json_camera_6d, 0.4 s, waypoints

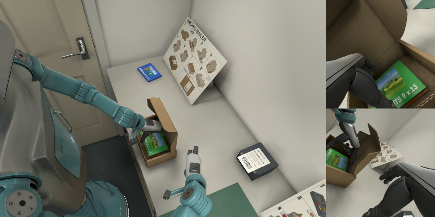R 105 217 823, 7 29 95, 14 -95 28, 86, tips 15 -4 125, 21 97 126, 4 97 125. L -45 133 991, -2 61 79, -93 29 -25, 67, tips 15 9 124, 15 -101 125, 6 -45 62. Base. Camera 1781, 2 -61 -79
{"right": {"position": [0.105, 0.217, 0.823], "rotation": [-0.987, -0.118, 0.107, 0.144, -0.950, 0.278], "gripper": 0.086, "thumb": [0.015, -0.004, 0.125], "index": [0.021, 0.097, 0.126], "middle": [0.004, 0.097, 0.125]}, "left": {"position": [-0.045, 0.133, 0.991], "rotation": [0.376, 0.740, -0.558, -0.926, 0.286, -0.245], "gripper": 0.067, "thumb": [0.015, 0.009, 0.124], "index": [0.015, -0.101, 0.125], "middle": [0.006, -0.045, 0.062]}, "base": [0.000, 0.000, 0.000]}

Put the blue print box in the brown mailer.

{"right": {"position": [0.105, 0.217, 0.823], "rotation": [-0.987, -0.118, 0.107, 0.144, -0.950, 0.278], "gripper": 0.086, "thumb": [0.016, -0.004, 0.125], "index": [0.021, 0.097, 0.126], "middle": [0.004, 0.097, 0.125]}, "left": {"position": [-0.089, 0.085, 0.960], "rotation": [0.377, 0.740, -0.557, -0.926, 0.285, -0.247], "gripper": 0.071, "thumb": [0.015, 0.010, 0.124], "index": [0.015, -0.105, 0.124], "middle": [0.006, -0.043, 0.073]}, "base": [0.000, 0.000, 0.000]}
